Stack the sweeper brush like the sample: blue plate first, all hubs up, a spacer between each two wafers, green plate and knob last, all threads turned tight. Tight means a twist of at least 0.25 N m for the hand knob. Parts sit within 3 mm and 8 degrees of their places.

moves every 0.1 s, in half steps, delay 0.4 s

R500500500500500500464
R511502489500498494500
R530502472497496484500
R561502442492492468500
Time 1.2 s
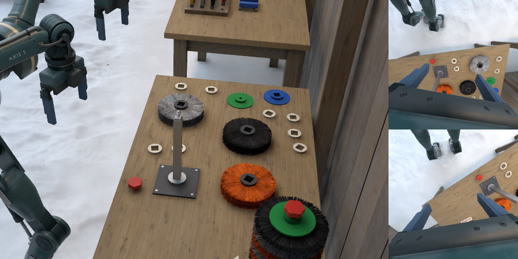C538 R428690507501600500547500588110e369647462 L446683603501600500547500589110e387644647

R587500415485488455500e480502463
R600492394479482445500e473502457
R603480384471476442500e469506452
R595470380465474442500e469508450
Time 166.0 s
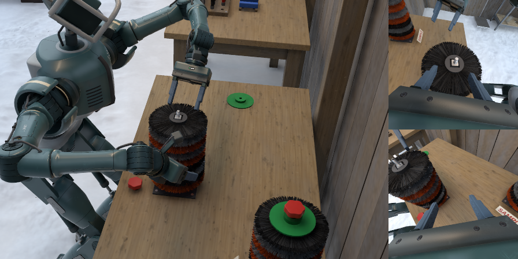C538 R500737506547567557577500436074e400707478 L501725567477567429405500531074e504694677

L548522599504498498500
L550530597504498498500
L552536595504496498500
L549542591504496500500
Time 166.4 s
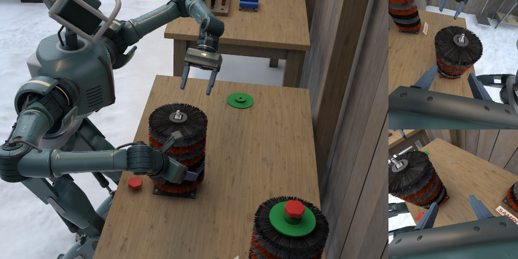C538 R501737506547567557577500436074e400707478 L511726588477567430405500530074e500700695

L549544589504496500500e472524540
L551548589506496498500e474518534
L549550585506496498500
L547556585506494498500
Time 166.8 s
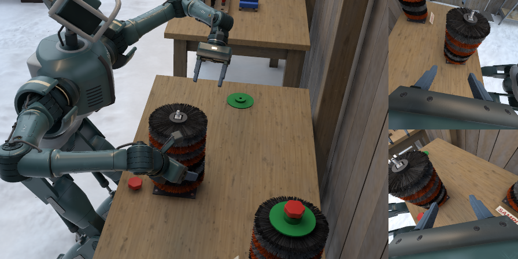C538 R500737506547567557577500436074e400707478 L521732609480569431404500528074e494707708

L549558585506494498500
L549558585508494498500
L549560581508494500500
L547562579508494500500
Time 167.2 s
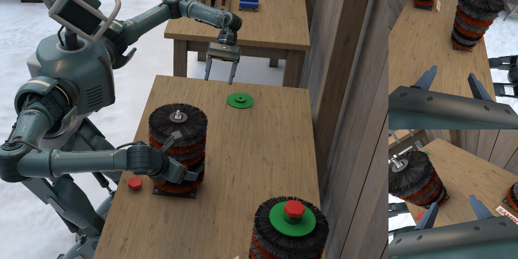C538 R500737506547567557577500436074e400707478 L531743627482572433403500525074e488713716

L549566581508492498500
L547566581508492498500
L547566581510490497500e502504498
L545566579510490497500
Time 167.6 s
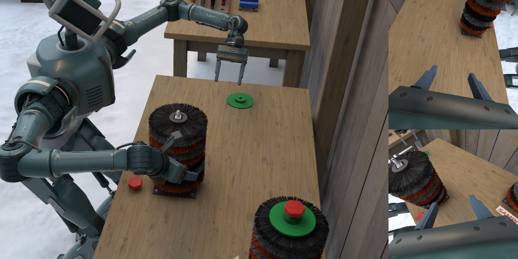C538 R500737506547567557577500436074e400707478 L541755645486575436402500521074e485717720

L545566578512490497500
L534558566510492499500
L525542547508494500500
L514522525
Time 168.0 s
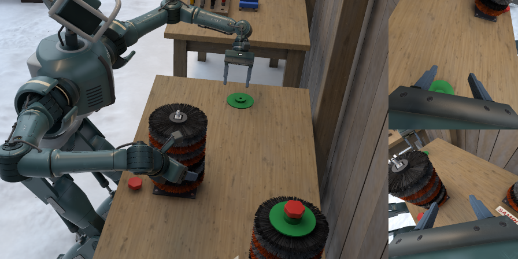C538 R500737506547567557577500436074e400707478 L551769663490579440401500515074e485720720

L507508510502498498500
L502502504
hold
hold
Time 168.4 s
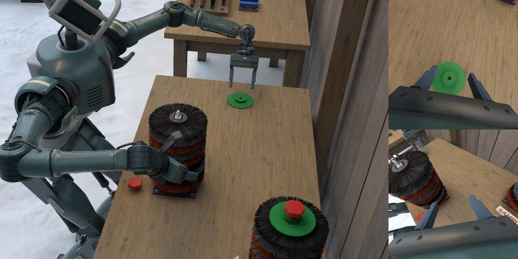C538 R500737506547567557577500436074e400707478 L557779675494583444401499510074e487722718

hold
L500510500
L500524500
L500540500
L500548500
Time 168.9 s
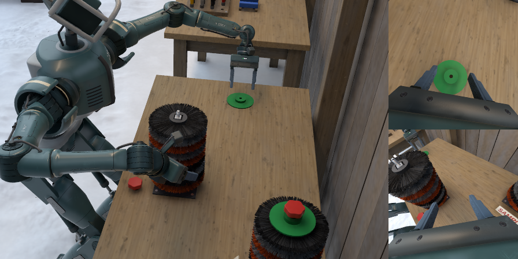C538 R500737506547567557577500436074e400707478 L558780676495583444400500510074e487723718

L500542500
L500528498500500500460
L500514500500500500460
L500506500500500500460
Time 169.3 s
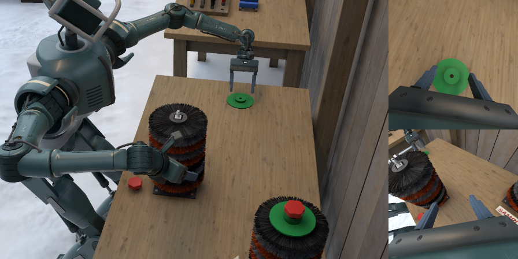C538 R500737506547567557577500436074e400707478 L558786676495583444400500510074e488724718

L500502500500500500460
L500500500500500500460
L500500500500500500460
L498502498502500502490
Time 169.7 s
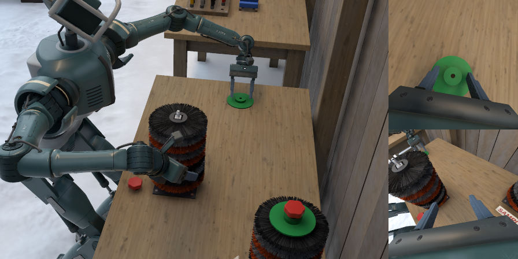C538 R500737506547567557577500436074e400707478 L558791676495583444400500510060e489726717

L498502498502500502472
L498502500500500500500
hold
hold
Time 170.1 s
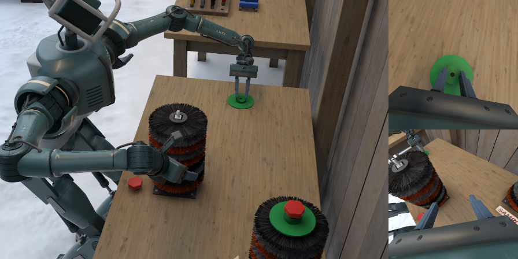C538 R500737506547567557577500436074e400707478 L558791676495583444400500510024e489726717

hold
hold
L500498500
L500494500500500500540
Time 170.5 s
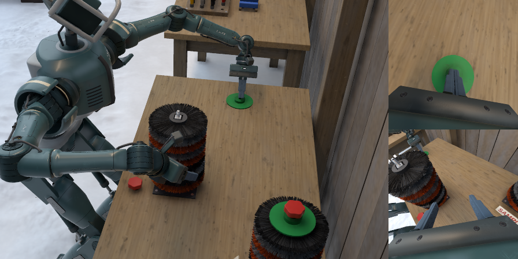C538 R500737506547567557577500436074e400707478 L558791676495583444400500510000e489726717

L500494500500500500540
L500496500500500500540
L502498500500500500540
L502498500500500500540
L500500500500500500539
hold
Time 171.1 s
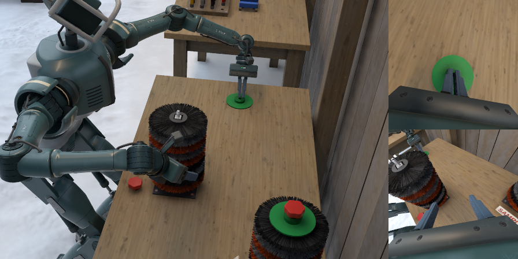C538 R500737506547567557577500436074e400707478 L558790676495583444400500510009e489726717

L500500500
hold
hold
hold
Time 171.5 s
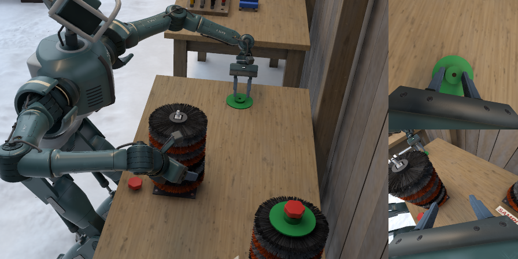C538 R500737506547567557577500436074e400707478 L558790676495583445400500510045e489726717

L500504498
L498508496
L498510496
L498508498
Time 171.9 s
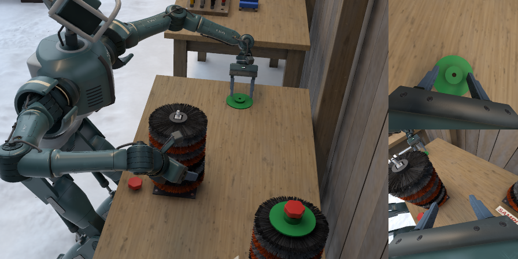C538 R500737506547567557577500436074e400707478 L558790676495583445400500510066e489726717

L498506498
hold
hold
L500500500500500500460
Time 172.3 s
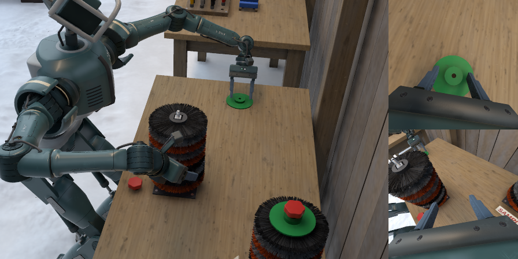C538 R500737506547567557577500436074e400707478 L557792675495583445400500510066e489726717

L500500500500500500460
L500500500500500500460
L500500500500500500460
L500500500500500500460
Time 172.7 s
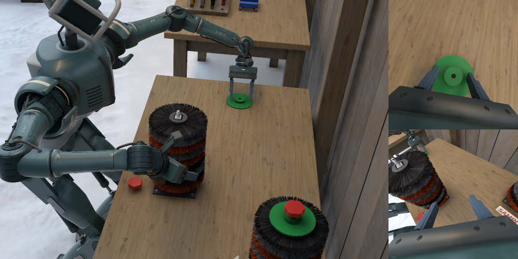C538 R500737506547567557577500436074e400707478 L557792675495583445400500510065e489726717

L500500500500500500490
L500500500500500500490
L500500500500500500490
hold
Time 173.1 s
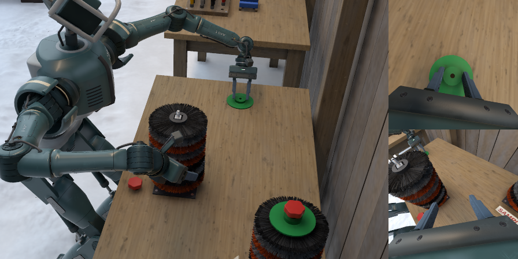C538 R500737506547567557577500436074e400707478 L557792675495583445400500510043e489726717

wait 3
L498486494
L493468484
L484442465
L475424449
L468414438e483468513
L464414430e490472509
L464420426
L464424426
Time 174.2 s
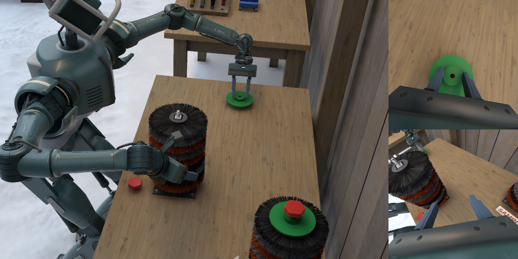C538 R501737506547567557577500436074e400707478 L555786671495583445400500509043e487724719

L461424424
L461426424
L461430422500502502500
L459430420
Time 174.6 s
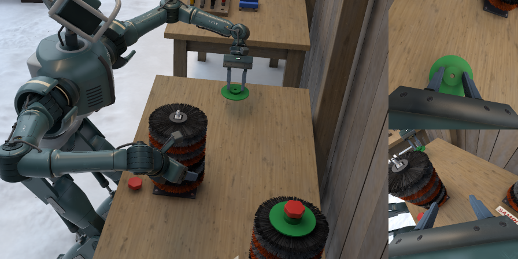C538 R500737506547567557577500436074e400707478 L549769657495583445400500509043e484719721

L459432418e519464475
L459434418
L457436416
L457438416
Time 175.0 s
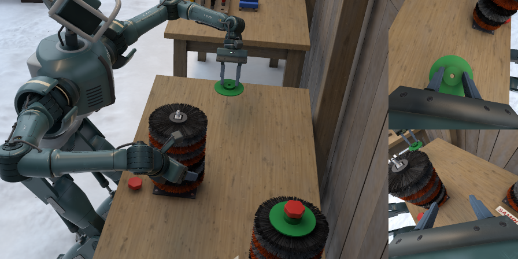C538 R501737506547567557577500436074e400707478 L541754641495583445400500509043e486715719

L457440414
L457442414
L457444412e523454445
L457446410e518448439
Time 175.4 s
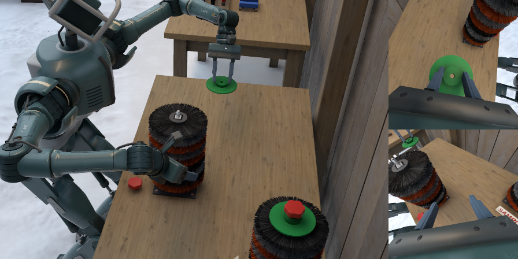C538 R501737506547567557577500436074e400707478 L531739622494583445400500510043e492706711

L455450409500500500500
L453456409
L455460409
L452464407
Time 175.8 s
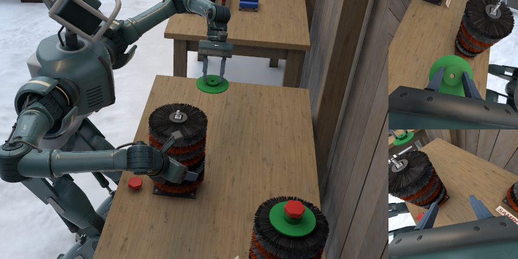C538 R501737506547567557577500436074e400707478 L523728606494583445400500510043e495699702

L452472403e503458418
L450480403e499462414
L452492405e497470414
L455500411e495478418
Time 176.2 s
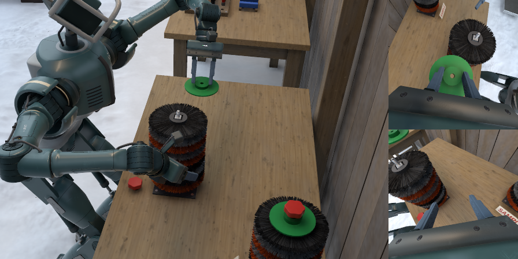C538 R501737506547567557577500436074e400707478 L514719586495583445400500509043e499690687

L466506432e496488438
L477508455e498494460
L491506481e499498482
L498502496500500502500
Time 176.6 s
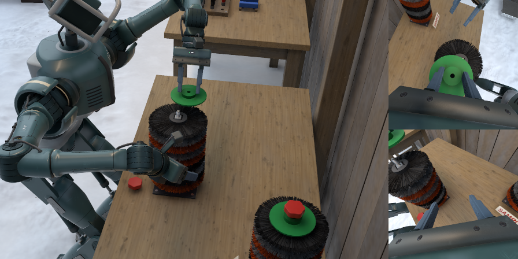C538 R501737506547567557577500436074e400707478 L502714563495583445400500510043e499681665

hold
hold
hold
L496506500
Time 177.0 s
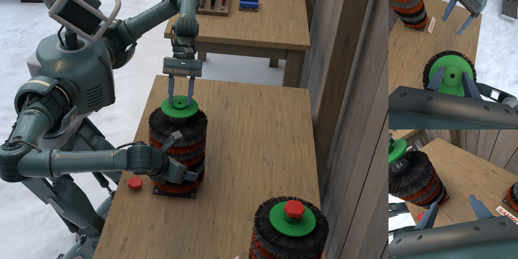C538 R501737506547567557577500436074e400707478 L498716555495583444400500509043e498680660

L494514498
L496516498
L498514500
L500512500
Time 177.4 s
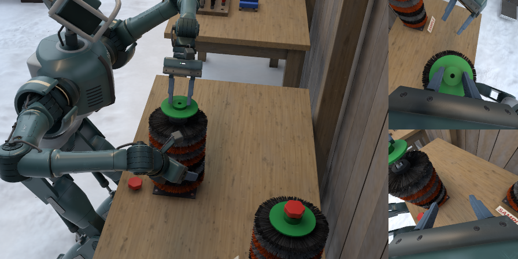C538 R500737506547567557577500436074e400707478 L498716555494583445400499509043e498680660

L500514500
L500518500
L500520502
L500518502
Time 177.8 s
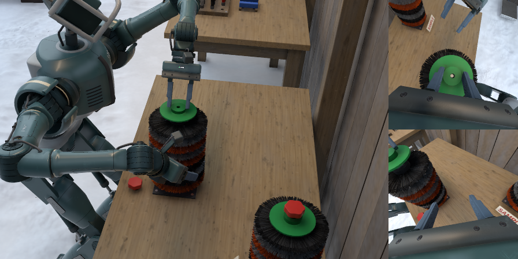C538 R500737506547567557577500436074e400707478 L497719555494583445400499509043e499681660

L500516500
L500510500
hold
hold
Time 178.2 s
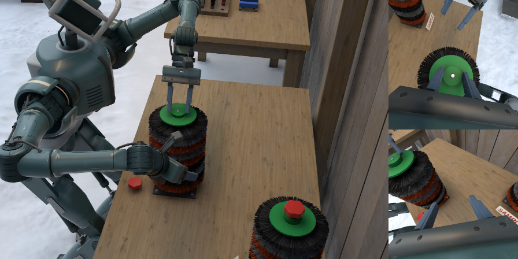C538 R500737506547567557577500436074e400707478 L497723555494583445400499509043e500682660

L500504500500500500531
hold
hold
hold
hold
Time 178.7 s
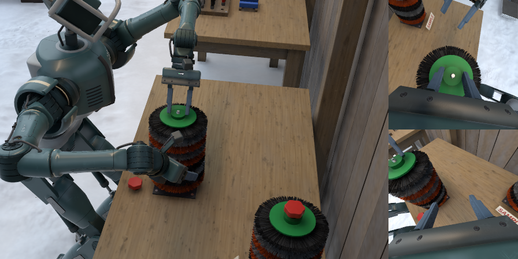C538 R500737506547567557577500436074e400707478 L497724555494583444400500510043e500683660

hold
hold
hold
L500498508
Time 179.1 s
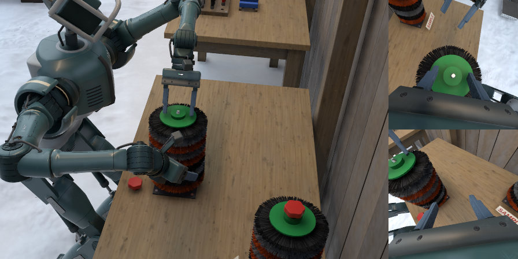C538 R500737506547567557577500436074e400707478 L497725555495583444400500509073e500683660

L501494520
L504488542
L508482570
L513480589e491502587
L518482599
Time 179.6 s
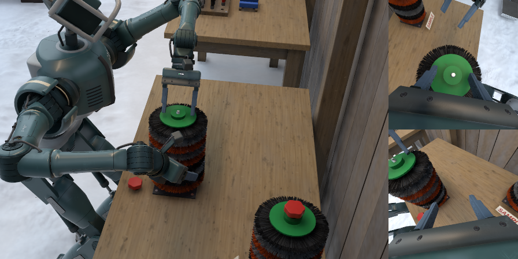C538 R500737505547567557577500436074e400707478 L497725556495583444400500509074e500683661

L522494601502500500500
L528510597
L535532586
L543554576
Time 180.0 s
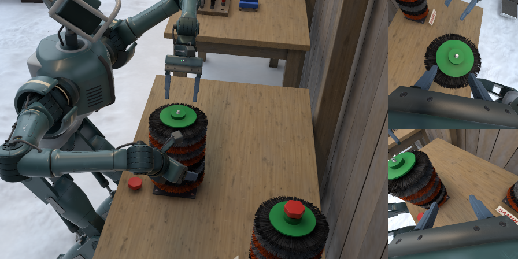C538 R500737506547567557577500436074e400706478 L500721573495583444400500509074e499684679

L544564564e491544557
L541566558
L535554550
L524532541
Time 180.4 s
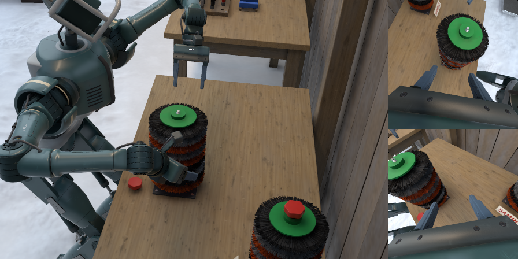C538 R500737506547567557577500436074e400707478 L505725590494583444400500509074e497690692

L514514525
L505504512500500498500
L500502502
hold
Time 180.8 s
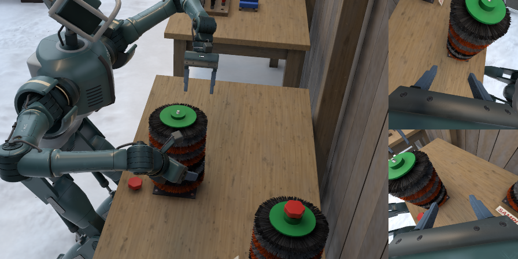C538 R501737506547567557577500436074e400707478 L513737602494583444400499510074e495699703

hold
hold
hold
B494505497
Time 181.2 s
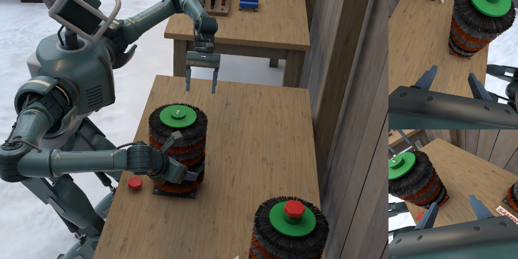C538 R500737506547567557577500436074e400707478 L514738604495583444400500510074e494701706

B483513491
B472521485
B464528481
B461531479
B461531479
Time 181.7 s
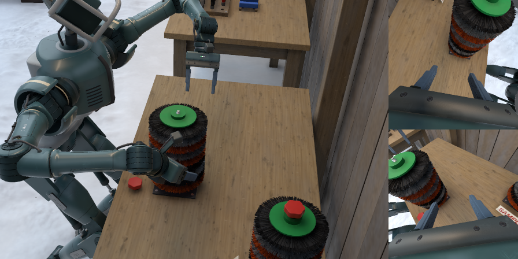C538 R499737506548567557576501435074e399706479 L514738605494583445401500510074e494701706

B466526481
B475520485
B486511492
R502502498500498500500
